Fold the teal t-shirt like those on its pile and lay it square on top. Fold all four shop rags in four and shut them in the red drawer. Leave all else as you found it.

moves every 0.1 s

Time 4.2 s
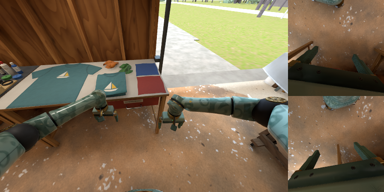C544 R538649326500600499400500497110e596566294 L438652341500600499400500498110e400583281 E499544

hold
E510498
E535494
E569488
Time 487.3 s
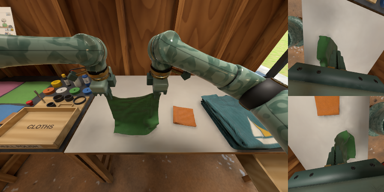C540 R513580335500598520500520402002e578547300 L460579335500598521501479598002e399519286 E500540

R500515517 L501515517
R500515518 L500515518
R500515518 L500515517
R500515517 L500515517
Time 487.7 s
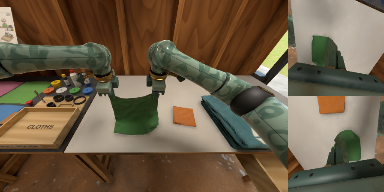C540 R513586343500598520500520402002e575553300 L460586343499598521500479598002e401524290 E500540

R500515517 L500515517
R500515517 L500515517
R500515516501500500500 L500515516501500500500
R500514514502500500500e491515498 L501514514
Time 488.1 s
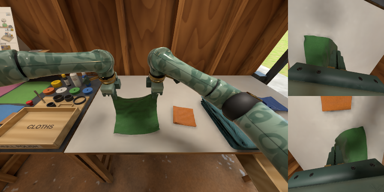C540 R513593350500598521500521402002e571559300 L460593350499598521500479598002e405529293 E500540

R501514513 L501514513502500500500
R500514513502500500500 L500513513
R500514513502500500500 L500514513502500500500
R500513512502500500500 L500513512502500500500
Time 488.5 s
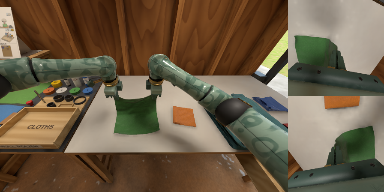C540 R513599356500597523500523403002e568564300 L460599356499597523500477597002e407534295 E500540

R500508508 L500508508
R500503502501500500500
R500499499
hold
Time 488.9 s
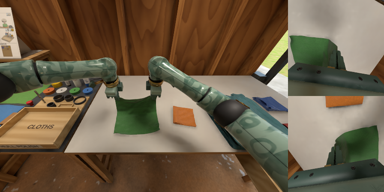C540 R513600357500597524500524403002e567565299 L460600357499597524500476597002e408535296 E500540

hold
hold
R500505500503498500500 L500503496503498500500
R501511501505496500500 L500507493505496500500e494497497
R501515501506495500500 L499510492506495500500
